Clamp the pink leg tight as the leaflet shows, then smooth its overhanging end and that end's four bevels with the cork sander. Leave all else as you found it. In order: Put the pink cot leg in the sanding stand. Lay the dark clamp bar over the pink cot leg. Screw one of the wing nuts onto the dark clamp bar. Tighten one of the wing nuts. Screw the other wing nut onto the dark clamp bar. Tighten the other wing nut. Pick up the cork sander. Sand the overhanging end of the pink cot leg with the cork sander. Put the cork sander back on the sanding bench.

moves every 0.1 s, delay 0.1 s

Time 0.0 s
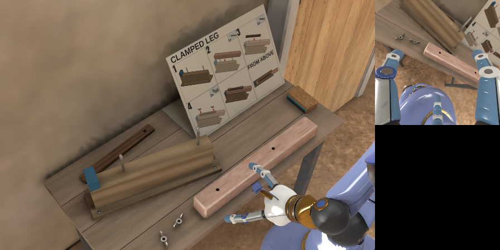C549 R540740396450567555575502566142t500418647i571541647m429541647e630681416

hold
R497499501500498501500t500506500i495497500m505497500
R492497502500496501500t500512500i490494500m510494500
R483495503500492502500t500511500i490494500m510494500
R473492505500488505500t500509499i491495499m509495499
R461488508501482508500t500506500i492495500m508495500
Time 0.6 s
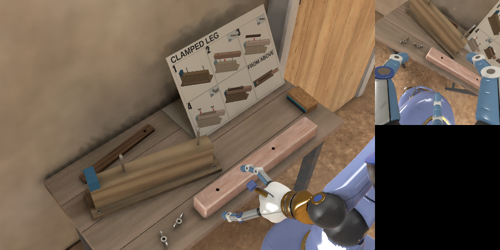C549 R532738397442565548567505574120t500432647i559534647m441534647e630682417

R449485510503476512500t500505500i496498500m504498500e503508515
R442483511505474515500t500505500i497498500m503498500e500506514
R440482512507474517500t500505501i486492500m514492500e496502507
R448481512510476517500t500498500i498499500m502499500e496500504
R459480514513477517500t500500499i500501500m500501500e496502508
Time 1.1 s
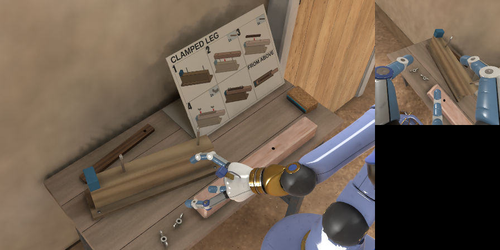C549 R501728402413544522528507596098t500438647i547527647m453527647e628683422

R474479516515479516500t500501499i506503499m494503499e502510518
R488478517518480514500e510520527
R503477520520483510500i502501500m498501500
R517479523521486506500
R526486524519488500500
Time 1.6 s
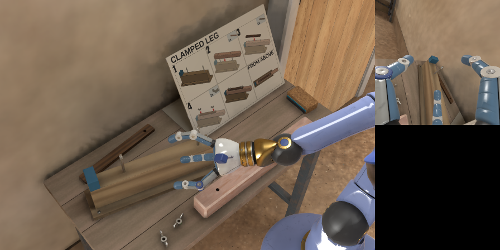C549 R497716412402522501495476597106t500439646i553531647m447530647e637690427

R529495524515491494500e527487430
R529504523512493488500e509481424
R532516526510494479500e489479428
R535527530508495471500
R537534532506496466500
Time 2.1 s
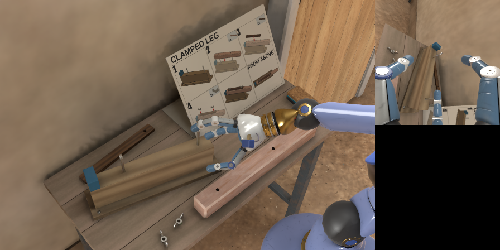C549 R515722426413550495472459587106t500439646i553531647m447531647e641682391

R538537533505497464500
R539538532505496463500
R538538532505496463500
R536538532504496464500
R533538529503496466500
